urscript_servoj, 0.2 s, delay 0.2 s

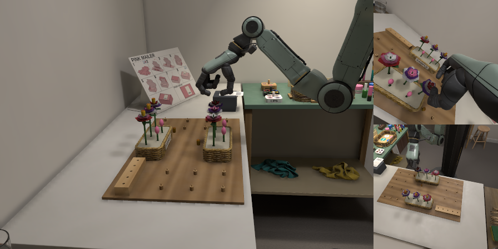R joints -14 8 125 16 -97 -19, 527 189 959, 3 2 -100, 77 64 3, 17, tips 22 31 129, 23 81 131, 8 52 89, -14 49 79. Torso joints 663. Base. Camera -197 1060 1261, 67 -66 -34, -72 -70 -4
servoj([-0.2450, 0.1405, 2.1790, 0.2804, -1.6854, -0.3270])
rq_move(217)
set_thumb([0.022, 0.031, 0.129])
set_index([0.023, 0.081, 0.131])
set_middle([0.008, 0.052, 0.089])
set_ring([-0.014, 0.049, 0.079])
set_torso([0.663])
set_base([0.000, 0.000, 0.0000])

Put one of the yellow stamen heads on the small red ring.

servoj([-0.2448, 0.1608, 2.1949, 0.2824, -1.7224, -0.3163])
set_thumb([0.022, 0.029, 0.131])
set_index([0.023, 0.084, 0.134])
set_middle([0.008, 0.052, 0.092])
